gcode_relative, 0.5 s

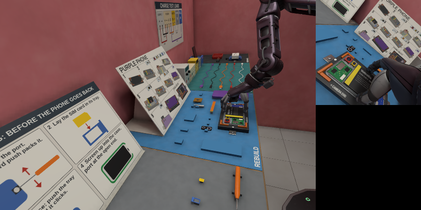R 248 -459 836, 7 3 -100, 51 -86 1, 63, tips 13 2 104, 20 77 106, 5 78 106, -8 34 53, -18 33 48. Base. Camera 828 -134 1201, -49 -75 -45, -79 60 -12

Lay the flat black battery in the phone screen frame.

G91 G1 X1.4 Y0.9 Z-0.1 A-1.9 B2.8 C-0.8 S45.0
M100 (thumb) -0.2 4.5 -0.1
M100 (index) 0.5 -2.7 0.3
M100 (ring) 0.1 0.0 -1.7
M100 (little) -0.3 -0.1 -2.4
